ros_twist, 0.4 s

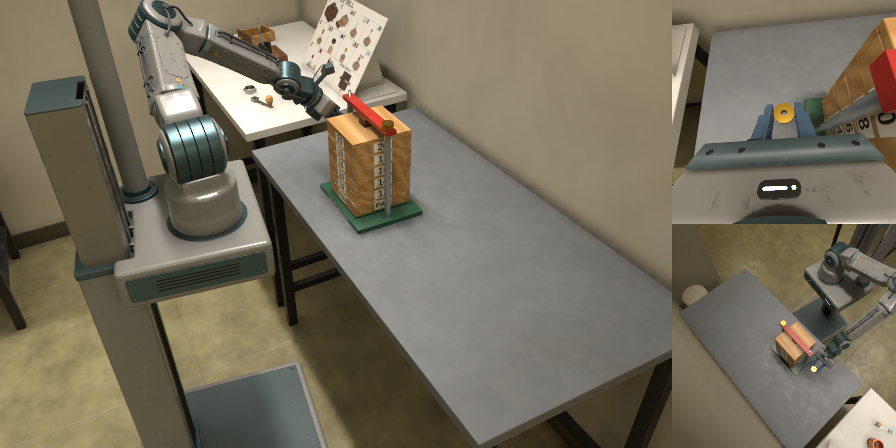R 486 426 170, 70 11 -70, 16 -99 0, 29. Base. Camera 57 -1076 950, 20 78 -59, 96 -28 -5

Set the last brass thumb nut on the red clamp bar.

twist: {linear: {x: -0.034, y: 0.016, z: 0.233}, angular: {x: 0.01, y: 0.00, z: 0.10}}
gripper: {position: 0.019}
cmd_vel: {linear: {x: 0.000, y: 0.000}, angular: {z: 0.000}}
